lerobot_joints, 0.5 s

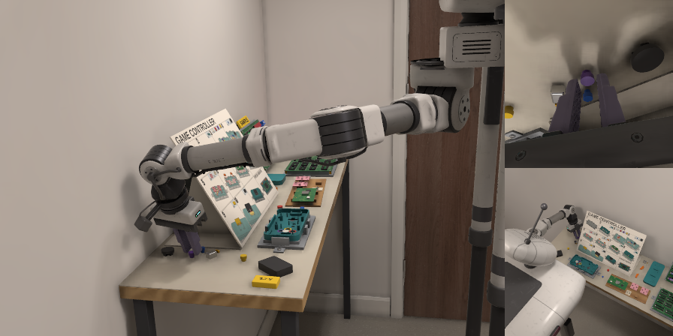R joints -62 92 103 68 63 84 -75, 772 234 24, -10 -33 -94, 96 -29 0, 19. Torso joints 673. Base. Camera 328 1249 483, 27 -93 -25, -96 -26 -6
{"j1.pos": -62.4, "j2.pos": 91.9, "j3.pos": 102.6, "j4.pos": 68.0, "j5.pos": 63.5, "j6.pos": 83.6, "j7.pos": -75.1, "grip.pos": 17, "t1.pos": 673.1, "forward.pos": 0.0, "left.pos": 0.0, "turn_left.pos": 0.0}

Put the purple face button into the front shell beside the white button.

{"j1.pos": -63.2, "j2.pos": 93.7, "j3.pos": 101.6, "j4.pos": 69.5, "j5.pos": 62.5, "j6.pos": 84.9, "j7.pos": -75.6, "grip.pos": 11, "t1.pos": 673.1, "forward.pos": -0.2, "left.pos": 0.0, "turn_left.pos": 0.0}
